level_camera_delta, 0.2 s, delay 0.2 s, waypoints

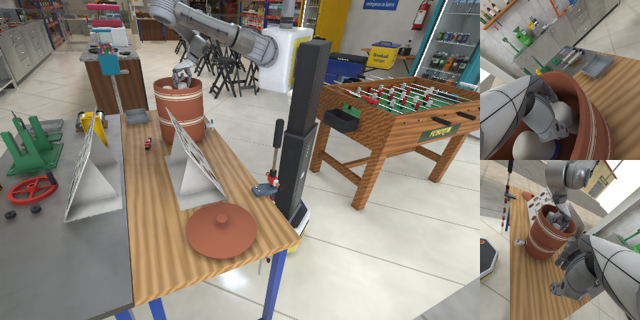R -276 293 1641, 0 100 0, -30 0 -95, 36, tips 14 25 134, 25 77 136, 6 77 136, -11 43 71. L -304 394 1344, 0 100 0, 98 0 22, 28, tips 14 -21 134, 15 -82 135, 7 -49 68, -11 -47 60. Base. Camera 1481, 2 54 84, 100 -4 0

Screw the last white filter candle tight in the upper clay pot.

R500499499500500500499t500500500i500500499m500500500r500500500 L500499498500513500485t501474493i504525494m500501501r500501500 B500500500
